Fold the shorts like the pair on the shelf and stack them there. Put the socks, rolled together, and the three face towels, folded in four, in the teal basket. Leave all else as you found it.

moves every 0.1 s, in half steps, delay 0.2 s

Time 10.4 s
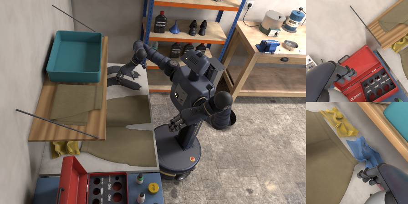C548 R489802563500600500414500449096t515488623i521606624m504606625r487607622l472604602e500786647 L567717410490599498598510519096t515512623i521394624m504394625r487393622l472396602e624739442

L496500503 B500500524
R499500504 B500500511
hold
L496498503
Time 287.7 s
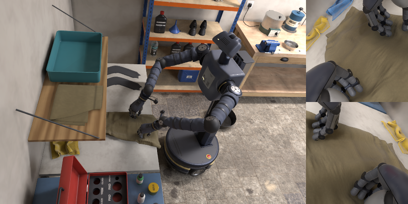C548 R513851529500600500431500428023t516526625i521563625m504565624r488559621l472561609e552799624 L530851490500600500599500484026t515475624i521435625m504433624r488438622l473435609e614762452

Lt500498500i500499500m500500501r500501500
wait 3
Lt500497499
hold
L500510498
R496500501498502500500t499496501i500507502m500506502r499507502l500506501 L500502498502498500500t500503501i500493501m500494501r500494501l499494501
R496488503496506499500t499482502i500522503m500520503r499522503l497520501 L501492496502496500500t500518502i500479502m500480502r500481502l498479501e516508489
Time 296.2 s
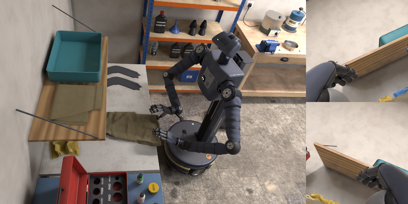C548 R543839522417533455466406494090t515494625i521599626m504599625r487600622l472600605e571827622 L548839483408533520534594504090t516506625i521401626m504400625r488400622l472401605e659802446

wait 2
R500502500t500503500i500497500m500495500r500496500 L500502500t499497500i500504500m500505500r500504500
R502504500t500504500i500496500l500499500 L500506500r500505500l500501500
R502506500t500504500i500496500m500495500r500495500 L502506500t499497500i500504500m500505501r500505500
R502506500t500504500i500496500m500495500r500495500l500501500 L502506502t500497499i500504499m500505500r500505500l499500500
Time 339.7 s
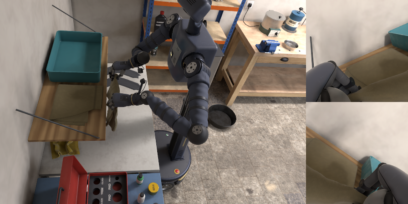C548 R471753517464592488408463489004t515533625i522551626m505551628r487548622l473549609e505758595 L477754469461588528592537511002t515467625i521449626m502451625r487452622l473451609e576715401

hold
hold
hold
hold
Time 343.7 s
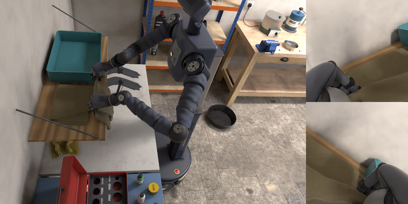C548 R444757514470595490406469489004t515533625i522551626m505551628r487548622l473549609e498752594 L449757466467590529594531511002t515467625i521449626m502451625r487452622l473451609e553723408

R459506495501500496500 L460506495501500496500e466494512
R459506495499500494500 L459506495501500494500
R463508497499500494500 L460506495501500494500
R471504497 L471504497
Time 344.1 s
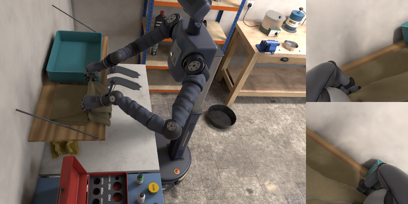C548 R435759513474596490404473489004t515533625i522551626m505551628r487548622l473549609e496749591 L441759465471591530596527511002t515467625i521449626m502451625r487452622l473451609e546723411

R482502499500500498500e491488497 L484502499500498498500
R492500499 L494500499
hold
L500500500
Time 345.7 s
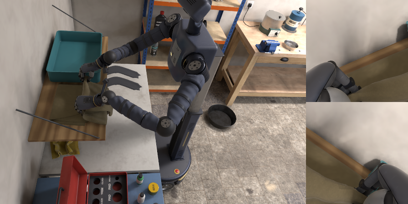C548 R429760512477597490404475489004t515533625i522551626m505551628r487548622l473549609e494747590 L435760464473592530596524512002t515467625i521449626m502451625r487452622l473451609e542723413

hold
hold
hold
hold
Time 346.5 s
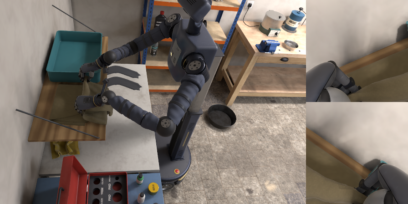C548 R429760512477597490404475489004t515533625i522551626m505551628r487548622l473549609e494747590 L435760464473592530596524512002t515467625i521449626m502451625r487452622l473451609e542723413

hold
R496502501 L496500501
R490502500502500498500 L490502500
R480504500 L479504498500502498500
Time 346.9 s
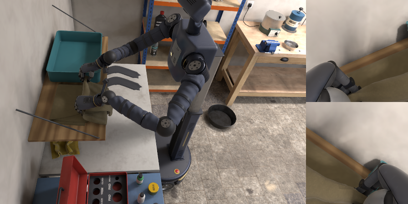C548 R429760512477597490404475489004t515533625i522551626m505551628r487548622l473549609e494747590 L435760464473592530596524512002t515467625i521449626m502451625r487452622l473451609e542723413

R471508497502500498500 L471508497499502496500
R467512498501500496500 L467510498501500496500
R467510498499500496500 L467510498501500496500
R469508497499500496500 L467508498501500496500
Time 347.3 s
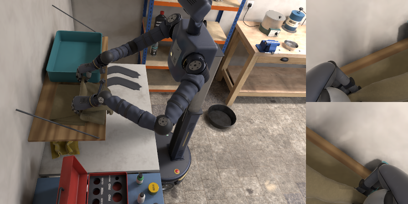C548 R424762512479597491403478488004t515533625i522551626m505551628r487548622l473549609e493745588 L430762464476592530597522511002t515467625i521449626m502451625r487452622l473451609e537723416

R469508497501500496500 L469508497499500496500
R469510497501500496500 L469510495499500496500
R469510497501500494500 L469510495501500496500
R469512495501500494500 L467512498501500494500
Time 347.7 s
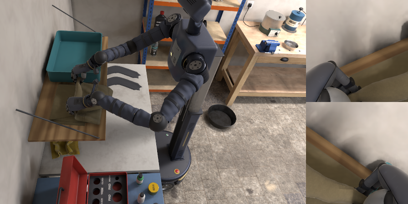C548 R417764511482598491402482488004t515533625i522551626m505551628r487548622l473549609e491742585 L423764463479593530598519511002t515467625i521449626m502451625r487452622l473451609e531723420

R467510498501500496500 L467512498501498494500
R467512498501500496500 L469510497501498494500
R469512497499500494500 L469510497499500494500
R469512497501500494500 L469512497499500494500
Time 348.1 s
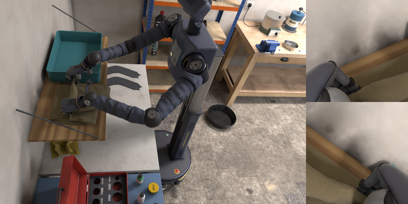C548 R411766510487599492402486488004t515533625i522551626m505551628r487548622l473549609e489739580 L416766463483594531598514511002t515467625i521449626m502451626r487452622l473451609e525722426

R469512495501500494500 L467514496501500494500
R467512496501502492500 L466514494501500492500
R469514497501500492500 L469514495501500492500
R475512498501500494500e491470481 L475512498501498494500
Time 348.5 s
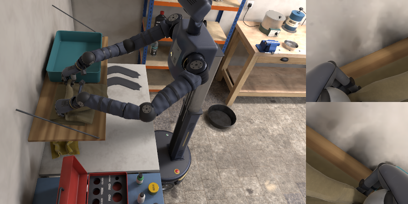C548 R405769509493599492401492489004t515533625i522552626m505552628r487548622l473549609e487733574 L410769462488594531599509511003t516467625i521448626m502450626r487452622l473451609e518721433

R484510499e488478490 L482510499
R488508500
hold
R496506499500500500500
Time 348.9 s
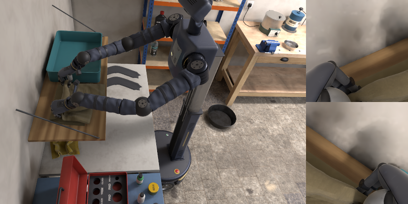C548 R402770509496600493401495488004t515533625i522552626m505552628r487549622l473549609e486728572 L407769462491594532599506511003t516467625i521448626m502450626r487452622l473451609e514721438

hold
hold
R496502499 L496502499
hold
R496504499
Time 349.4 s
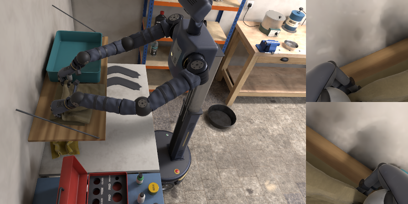C548 R402769509496600493401495489004t515533625i522552626m505552628r487549622l473549609e486728571 L407769462491594532599506511003t516467625i521448626m502450626r487452622l473451609e514721438

hold
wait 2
Rt504540481m500485491 L496506501500500500500t504460481i497523489l499499500
Rt503527489i498489495m499495495r499506501l498507501 Lt502473489i499512495m502503497r499493501l498494501
Rt500501498i499510500m498513498r499517501l497521502 Lt500499498i500490500m502485500r499482502l497479502
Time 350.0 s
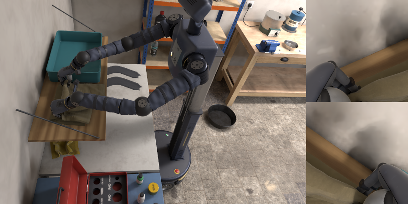C548 R401769509496600493401495489004t515533625i522552626m505552628r487549622l473549609e486728571 L407769462491594532599506511003t516467625i521448626m502450626r487452622l473451609e514721438

Rt500483499i499522500m498524497r500525500l499528500 Lt499518499i499478500m501477500r500475500l499472500
Rt500477500i499525499r500524499 L498504500t499522499i499475498m501478499r500475500
Rt500476500i500522498m501517498r501515498 Lt499523499i499477497m502484499r501485498
Rt500483499i500510499m500507500r501508499l502507499 Lt499516499i500490499m501491500r501492499l502493499
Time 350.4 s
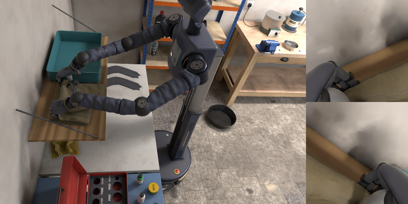C548 R401770509496600493401495489034t515523624i521571626m504573625r487572623l471574610e486728571 L406770462491594532599505511033t515478624i521429626m503430626r487428623l471425610e514721438

Rt500489498i500502499 Lt499511499i500498500m501496500
Rt500493499i500498500
Rt500499500i500499500r500498500l500499500 Lt500501500i500501500m500501499r500502500l500501500
Rt500516500i500495500m500497499r500496500l500496500 Lt500487500i500504500m500503499r500505500l500505500
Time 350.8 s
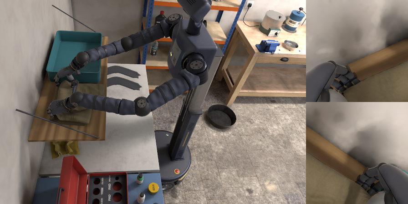C548 R401770509496600493401495488058t515507623i521580625m504580625r487579622l473581609e486728572 L406770462491594532599506511057t515492623i521420625m504421625r488420622l472419609e514721438

Rt501530497i500489499m500494498 Lt501475498i500510499m500506499
Rt502537493i500484498m500491498 Lt502467494i500515498m500508498
Rt502524495i500487498m500491499r500495500l500496500 Lt502478496m500508499r500504500l500504500
Rt500506499i500493499m500493500r500492500l500492500 Lt500493500i500506500m500507500r500507500l500507500
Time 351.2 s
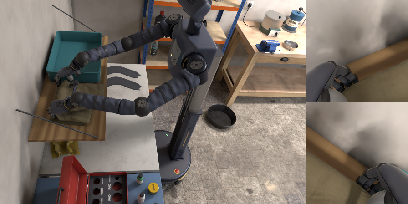C548 R401770509496600493401495488025t516532621i521570624m504574624r488576622l473577609e486728572 L406770462491594532599506511028t516471622i521429624m504427624r488425622l472423609e514721438

Rt499495503i500498500m500495501r500490500l500491500 Lt499504503m500505501r500509500l500508500
Rt499493503i500499501m500497501r500492500l500492500 Lt499507503i500500501r500508500l500507500
Rt499493503i500500501r500494500l500495500 Lt499506502m500503501r500506500l500506500
Rt499494502r500496500l500496500 Lr500505500l500505500
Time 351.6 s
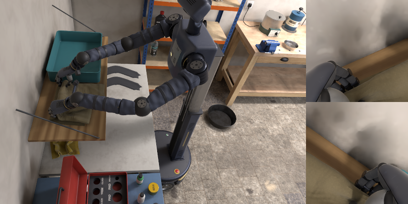C548 R401770509496600493401495488015t516536621i521565624m504567624r487566622l472568609e486728572 L406770462491594532599506511017t516466622i521434624m504434624r488434622l472432609e514721438

Rm500499500r500497500l500497500 Lt500504501
Rt500497501r500497500l500497500 Lt500503501m500501500l500502500
Rt500497501 Lt500503501m500501500r500502500
Li500500501l500501500
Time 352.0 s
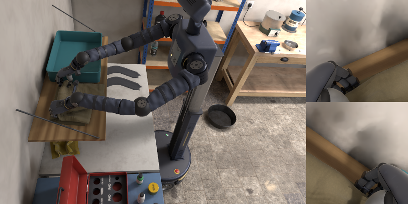C548 R401770509496600493401495489021t515530624i521565625m504566624r487561622l472563609e486728572 L406770462491594532599506512021t516471624i521434625m504436625r488439622l472437609e514721438

Rm500499501 L500500500
R498502500i500500501 Lm500501500l500501500
R496502501501500504500t500498500 L496500499498500502500i500501500r500501500l500501500
R492498499499500506500t500499500m500499500r500499500l500499500 L491498497499500506500
R489494498497500509500i500499500 L489494498500500510500m500501500r500502500l501501500
R487492498498500511500 L489494498500500510500
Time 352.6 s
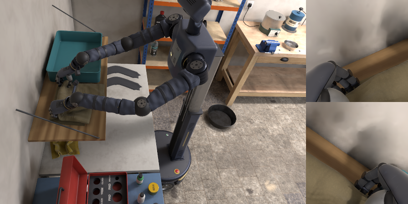C548 R400770509494600493401493488022t515528624i521566626m504565625r487561622l472563609e486728571 L406770461490594531599507511021t516472624i521434626m504437625r488440622l472438609e514721438

R487492498498500511500l500499500 L487492498498500511500
R487492498500500510500 L487492498498500511500i500501500l500501500
R487494498500500510500r500499500 L487492498500500510500
R487492498498500511500 L487492498499500508500
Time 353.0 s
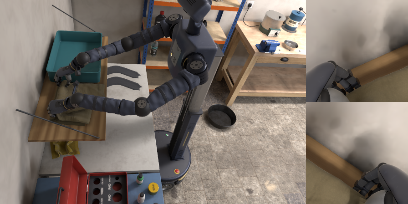C548 R397768508487599491402486489022t515528624i521565626m504564625r487560622l472561609e486729572 L403768461483594530598515511021t516472624i521434625m504437625r488441622l473439609e514722438

R487492498497500509500 L487490498499500508500m500501500
R487492498499500508500 L487490498500500510500
R487492498499500508500t500495501i500505500m500506500r500508499l500511500 L487492498499500508500
R487492498499500508500t500487501i500514500m500514500r500515500l498518500 L488494500499500508500m500497500r500498500l500498500
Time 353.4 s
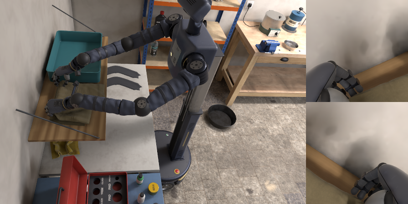C548 R394767508480598491403479489022t515528624i521565626m504564625r487559622l472561609e486729572 L400766460477592530597521511021t516472624i521435625m504438625r488442622l473440609e514722439

R487492498499500508500t500487500m500514500r500520500l500518500 L486492501499500508500t499508500i500491500m500488500r500486500l500485500
R487492498499500508500r500514500l501512499 L487494498497500509500t499513500i500486500m500486500r500481500l500483501
R488494500499500508500 L487492498497500509500m500486500
R492494499499500506500t500499500i500501500l501502500 L492494499t500507500r500490500l500490499
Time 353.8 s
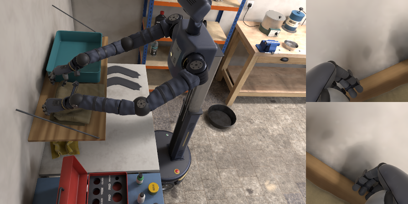C548 R391765507474596490404473489046t515516625i521577626m504577625r487576622l471579610e486728571 L397765460471591530596527511030t515476624i521431626m504431625r487434622l472432610e513722440

R496496499499500504500 L496496501501500504500
R498498500
L500500500
hold
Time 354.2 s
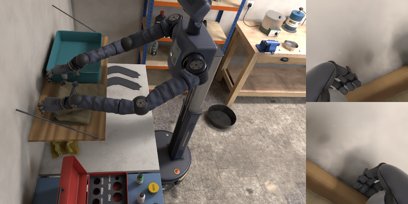C548 R389764507470595490405469489050t515514624i521579626m504579625r487580621l473582609e486728571 L395764460467590529595531511049t515485624i521421625m504421625r487421622l472419609e513723441

hold
R504488501 L504488501
R510472500 L510472500
R520450500 L522450498
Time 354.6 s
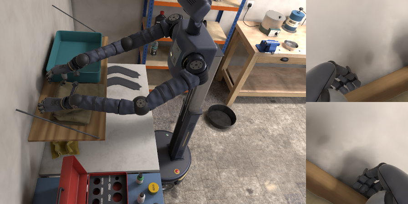C548 R390763507470595490405469489050t515514624i521579626m504579625r487580621l473582609e486728572 L395763460467590529595531511050t515486624i521421625m504421625r487420622l472418609e513722440

R531434503 L532434498
R541436505 L542438496500498500500
R546452508 L548454497500498498500e534482449
R548464510500498498500e498510535 L551466499
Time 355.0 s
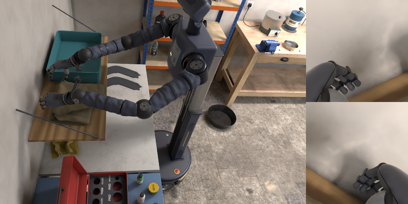C548 R396751508470595490406469489050t515514624i521579626m504579625r487580621l473582609e485729577 L401751459467590529594531511050t515486624i521421625m504421625r487420622l472418609e518719431

R551470513e499508537 L553470499497500496500
R556472518499498496500 L558472496495498497500
R561472522499498494500 L564472495495498497500
R565474525499498494500 L570476495495500495500
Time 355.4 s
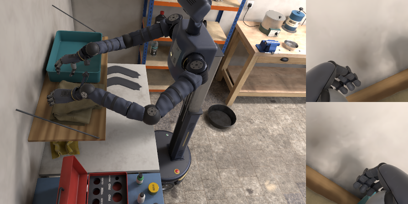C548 R407744511471595489405470488050t515514624i521579626m504579625r487580621l473582609e485731585 L413745459468591526595530512050t515486624i521421625m504421625r487420622l472418609e527716421

R568476528499498494500 L572478495493500493500
R571480532501496494500 L576482494492498491500
R575482535501496492500 L580484494490498492500
R580486540501496492500e510514545 L586486493490498492500
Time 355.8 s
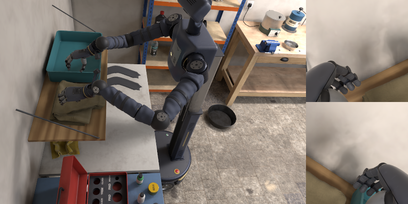C548 R421739516475596488405473486050t515514624i521579626m504579625r487580621l473582609e486735592 L428740457472593521596526512050t515486624i521421625m504421625r487420622l472418609e537714413

R585488544501496492500e510512547 L592488494490498490500
R592490546500496490500 L598490492488498488500
R590492547500496490500 L596492491488498488500
R570496536501496492500 L574496493490500492500e543476480
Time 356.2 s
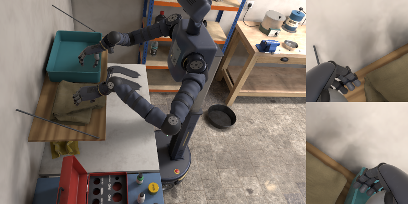C548 R440736526481597487404479484050t515514624i521579626m504579625r487580621l473582609e489739602 L448737455477597513597521512050t515486624i521421625m504421625r487420622l472418609e548710406

R545500522499496494500 L546500496495500493500
R518502509 L520500498
L504502499500500498500
hold
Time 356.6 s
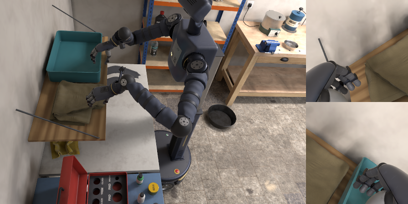C548 R451736531484598486403482482050t515514624i521579626m504579625r487580621l473582609e492741607 L460737454482598508598517512050t515486624i521421625m504421625r487420622l472418609e555707403

hold
hold
B500500505
B500500513
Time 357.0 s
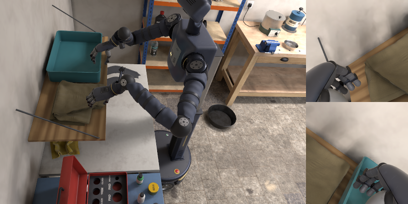C548 R451736531485598486403482481050t515514624i521579626m504579625r487580621l473582609e492741607 L460737454482598508598517512050t515486624i521421625m504421625r487420622l472418609e556707403

R500500500 B499500523
B499500532
R503500495 L503500495 B499500541
R503498495 B499500549
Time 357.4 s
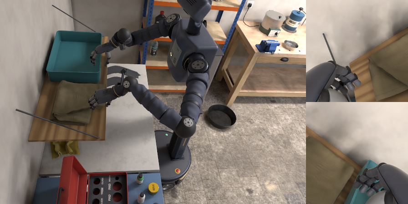C548 R451736523486598485405483476050t515514624i521579626m504579625r487580621l473582609e488741601 L465737447482598507597517518050t515486624i521421625m504421625r487420622l472418609e564707401

B499500557
B499500563
L502500500 B498500569
B498500573
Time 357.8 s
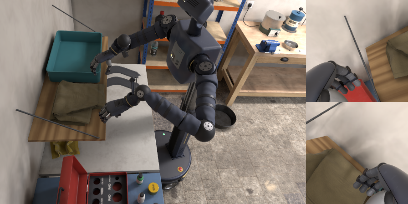C548 R457736501488598483410482460050t515514624i521579626m504579625r487580621l473582609e480741584 L483737428481598504593517533050t515486624i521421625m504421625r487420622l472418609e588707400

L504498499 B498500577
R504498499 B498500580
B498500583
R502500500 B498500584
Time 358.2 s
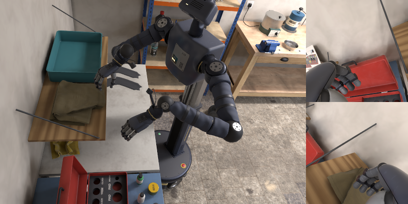C548 R470736473492598481421483441050t515514624i521579626m504579625r487580621l473582609e473741559 L512737408480598499583517553050t515486624i521421625m504421625r487420622l472418609e620707404

B498500583
B498500581
B498500578
B498500575
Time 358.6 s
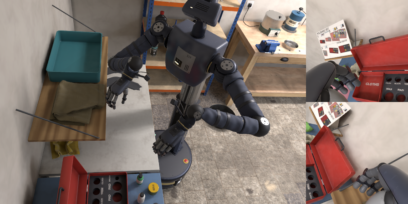C548 R491736446497598480438483424050t515514624i521579626m504579625r487580621l473582609e473741530 L547737393481598495567517572050t515486624i521421625m504421625r487420622l472418609e653707417

B498500571
R498500502 B498500565
B499500558
B499500551
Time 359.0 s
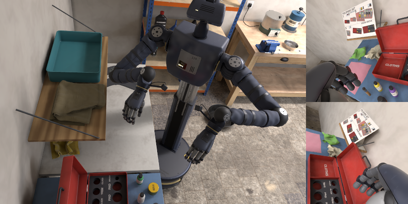C548 R513736428502598480456483412050t515514624i521579626m504579625r487580621l473582609e478741507 L580737389482598491550517585050t515486624i521421625m504421625r487420622l472418609e679707434

R496500501 L496500501 B499500543
B499500534
L496500501 B499500525
R496500503 B500500517
